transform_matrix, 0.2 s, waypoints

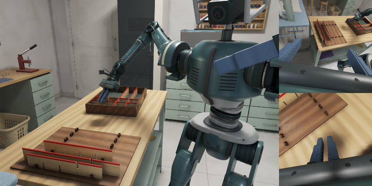R 229 -561 134, 68 5 -74, 6 -100 -1, 11. L 504 204 473, 6 -89 -46, -100 -7 0, 110. Base. Camera 837 310 523, -69 -65 -31, -69 72 0
right matrix: 0.735 0.060 0.675 0.229 0.036 -0.998 0.049 -0.561 0.677 -0.012 -0.736 0.134; gripper: 0.011
left matrix: 0.035 -0.998 0.061 0.504 -0.454 -0.070 -0.888 0.204 0.890 0.004 -0.455 0.473; gripper: 0.110
base: 0.000 0.000 0.000

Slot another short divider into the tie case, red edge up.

right matrix: 0.738 -0.088 0.669 0.283 -0.071 -0.996 -0.053 -0.537 0.671 -0.008 -0.741 0.133
left matrix: 0.036 -0.998 0.060 0.504 -0.454 -0.070 -0.888 0.204 0.890 0.004 -0.455 0.472
